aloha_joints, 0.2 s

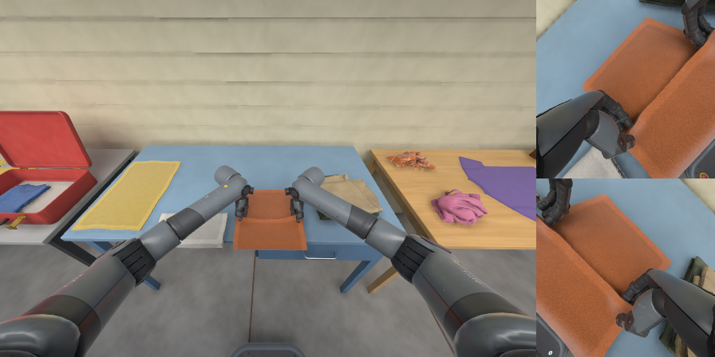R joints 42 32 -51 79 52 -78 35, 581 -124 860, -51 -2 -86, 85 17 -50, 14, tips 16 32 123, 25 61 125, 6 63 125, -14 64 122. L joints 41 27 -45 76 47 -80 31, 589 114 862, -49 4 -87, -85 20 49, 14, tips 17 -32 123, 25 -61 125, 6 -64 126, -14 -64 122. Torso joints 748. Base. Head 0 43. Camera 133 0 1508, 73 0 -68, 0 -100 0
[0.713, 0.465, -0.792, 1.320, 0.812, -1.401, 0.537, 0.15, 0.017, -0.032, 0.123, 0.025, -0.061, 0.125, 0.006, -0.064, 0.126, -0.014, -0.064, 0.122, 0.737, 0.552, -0.883, 1.372, 0.900, -1.365, 0.615, 0.15, 0.016, 0.032, 0.123, 0.025, 0.061, 0.125, 0.006, 0.063, 0.125, -0.014, 0.064, 0.122, 0.748, 0.000, 0.000, 0.000, 0.000, 0.750]

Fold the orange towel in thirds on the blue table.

[0.720, 0.461, -0.791, 1.310, 0.815, -1.400, 0.533, 0.39, 0.017, -0.019, 0.124, 0.026, -0.072, 0.125, 0.006, -0.073, 0.124, -0.015, -0.071, 0.121, 0.743, 0.549, -0.883, 1.362, 0.902, -1.365, 0.611, 0.38, 0.017, 0.020, 0.124, 0.026, 0.072, 0.125, 0.006, 0.072, 0.125, -0.015, 0.072, 0.122, 0.748, 0.000, 0.000, 0.000, -0.001, 0.750]
